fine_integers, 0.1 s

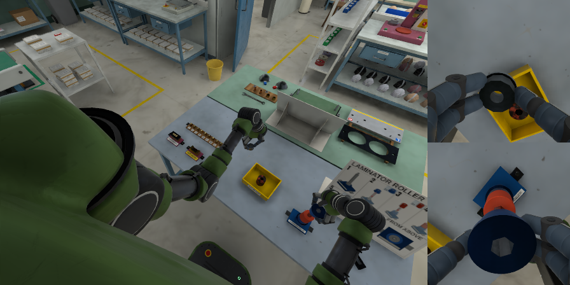R 510 -207 1051, 0 0 -100, -75 -66 0, 39, tips 0 -27 144, 12 28 146, -12 30 147. L 648 179 1061, -7 6 -100, 71 -69 -9, 25, tips 0 22 145, 12 -20 146, -12 -21 146. Base. Camera 96 41 1826, 48 33 -81, 56 -83 0
51002,-20743,105060,-28578,12985,-15,3913,0,-2722,14447,1152,2848,14644,-1151,2955,14650,64760,17895,106064,-28142,-11915,552,2504,0,2186,14531,1152,-1978,14644,-1151,-2080,14591,0,0,0

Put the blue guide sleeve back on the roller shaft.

51149,-20710,103901,-28852,13109,285,2448,0,-1392,14082,1151,1664,14351,-1152,1742,14367,64735,17905,106097,-28144,-11916,555,1027,0,785,14037,1151,-873,14264,-1152,-959,14260,2,-2,1
